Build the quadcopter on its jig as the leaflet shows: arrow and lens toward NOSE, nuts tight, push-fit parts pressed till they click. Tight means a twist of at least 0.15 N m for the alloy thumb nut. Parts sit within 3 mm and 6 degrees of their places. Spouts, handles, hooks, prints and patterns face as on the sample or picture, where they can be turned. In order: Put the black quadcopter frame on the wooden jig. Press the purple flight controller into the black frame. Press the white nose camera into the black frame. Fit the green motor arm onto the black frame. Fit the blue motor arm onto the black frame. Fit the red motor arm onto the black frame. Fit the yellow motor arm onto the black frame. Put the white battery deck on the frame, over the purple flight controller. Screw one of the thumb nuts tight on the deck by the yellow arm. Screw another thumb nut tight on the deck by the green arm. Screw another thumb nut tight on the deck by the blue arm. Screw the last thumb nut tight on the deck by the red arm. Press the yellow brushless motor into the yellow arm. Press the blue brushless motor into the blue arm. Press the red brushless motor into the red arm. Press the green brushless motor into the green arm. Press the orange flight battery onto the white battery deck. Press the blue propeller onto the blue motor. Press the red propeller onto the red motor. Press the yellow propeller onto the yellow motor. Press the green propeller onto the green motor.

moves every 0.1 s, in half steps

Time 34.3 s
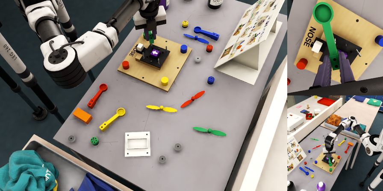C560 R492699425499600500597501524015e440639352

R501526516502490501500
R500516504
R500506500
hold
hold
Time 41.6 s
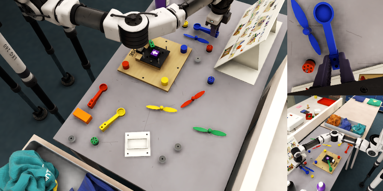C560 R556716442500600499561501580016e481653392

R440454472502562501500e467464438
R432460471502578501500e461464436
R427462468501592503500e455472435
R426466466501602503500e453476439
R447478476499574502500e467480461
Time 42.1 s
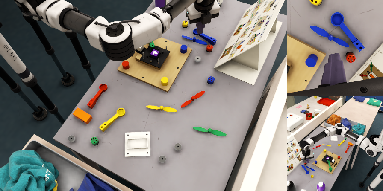C560 R538705434500600500599500517000e470645375

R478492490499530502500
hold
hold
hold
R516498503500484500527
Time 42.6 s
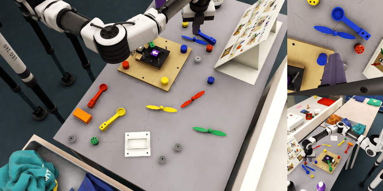C560 R535704433499600500600501503000e468643373

R533500509500466500500
R549510514500446500500
R558524513500432500500e534518545
R560534512500430500500e532520546
R556538513501438498500e530520545
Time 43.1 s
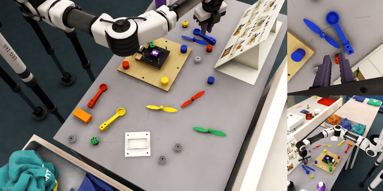C560 R548708436498600500586502551023e476647383

R541538510501456498500
R526532505499474497500
R513520501
R504508502500498500500
hold
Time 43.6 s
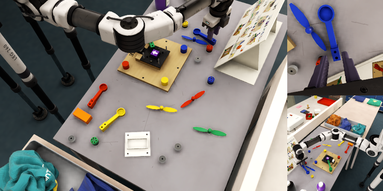C560 R554715437499600500572501569027e479651388

R500498500
hold
hold
R500510500
R500522500
R500526500
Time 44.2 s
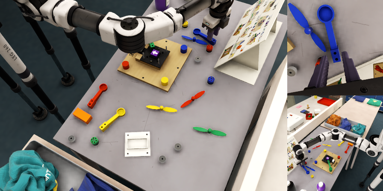C560 R554717437499600500572501569027e479652388

R500522500
R500518500
R500514500
hold
R500502500
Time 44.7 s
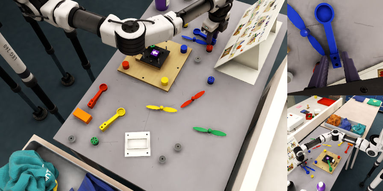C560 R554722437499600500572501569027e479655389

R500500500500500500473
hold
hold
hold
hold
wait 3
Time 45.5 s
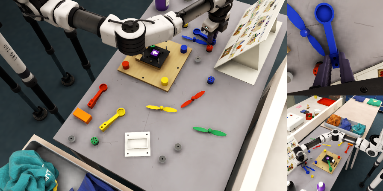C560 R554722437499600500572501569015e479655389

R500482500500498500500
R498462499e498476495
R485442495500510500500
R470436488500526500500
R453444483500546500500e472466456
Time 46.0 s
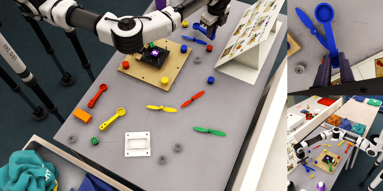C560 R551711436499600500578501563015e477649385

R441458479500564500500e463466447
R432466475500580500500e456476442
R427468473502594501500e454478443
R427474473501600503500e450476446
R426476475501604503500e453476454
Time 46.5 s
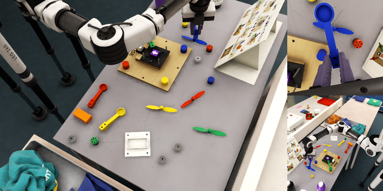C560 R533701429500600500600500491015e465642370

R426478475501604503500e448476454
R427482473502602501500e444476454
R428486474502596501500e442474458
R430492474502588501500
R436504477499572502500
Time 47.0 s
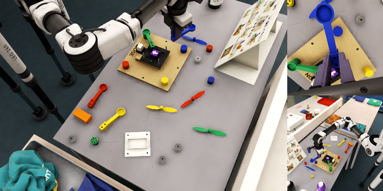C560 R514696423500600500554500416015e450635358

R445516481499554502500
R466526487502532501500
R485528493502514501500e488504492
R496520498e500502500
hold
